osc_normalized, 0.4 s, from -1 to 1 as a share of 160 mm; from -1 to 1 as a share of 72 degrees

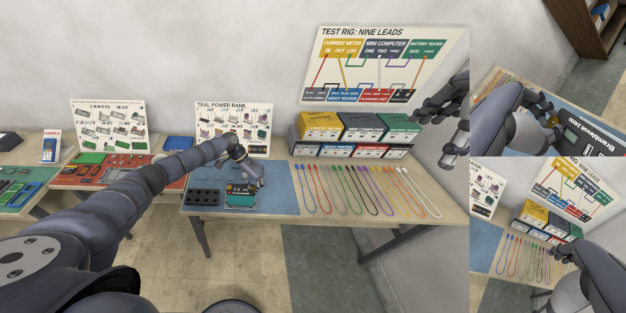R 445 -192 560, 0 0 -100, 100 0 0, 96, tips 15 -12 123, 21 106 124, 4 106 125, -13 107 122, -28 104 102. L 559 105 118, -2 -10 -99, 21 97 -10, 9, tips 25 -35 123, 25 -63 126, 5 -55 123, -10 -43 56, -22 -42 51. Base. Camera 127 28 740, 66 24 -71, 34 -94 0

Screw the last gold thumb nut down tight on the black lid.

[0.000, 0.000, 0.000, 0.000, 0.000, 0.000, -1.00, 0.000, 0.000, 0.000, 0.000, 0.000, 0.000, 0.000, 0.000, 0.000, 0.000, 0.000, 0.000, 0.000, 0.000, 0.000, -0.002, -0.002, 0.004, 0.080, -0.021, 0.001, 0.68, 0.065, 0.171, 0.066, 0.026, -0.137, 0.044, -0.002, -0.065, 0.020, 0.000, 0.000, 0.000, 0.000, 0.000, 0.000, 0.000, 0.000, 0.000]
